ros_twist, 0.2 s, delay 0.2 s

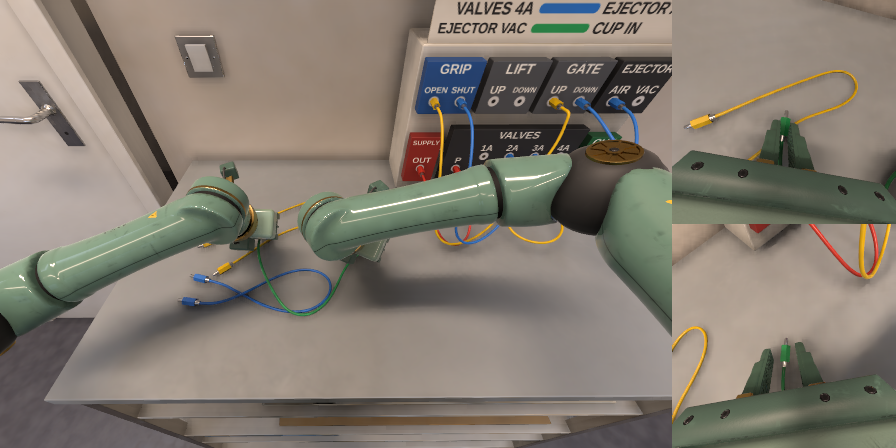R 550 -59 854, 53 -32 -79, -51 -86 0, 31. L 572 156 864, 58 -2 -81, -4 -100 0, 12. Base. Head 0 46. Camera 183 0 1288, 69 0 -72, 0 -100 0

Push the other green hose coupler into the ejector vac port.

right_twist: {linear: {x: -0.002, y: 0.001, z: -0.020}, angular: {x: -0.01, y: -0.02, z: 0.00}}
right_gripper: {position: 0.031}
left_twist: {linear: {x: 0.000, y: 0.000, z: 0.000}, angular: {x: 0.00, y: 0.00, z: 0.00}}
left_gripper: {position: 0.000}
cmd_vel: {linear: {x: 0.000, y: 0.000}, angular: {z: 0.00}}
head: {pan: 0.00, tilt: 0.00}
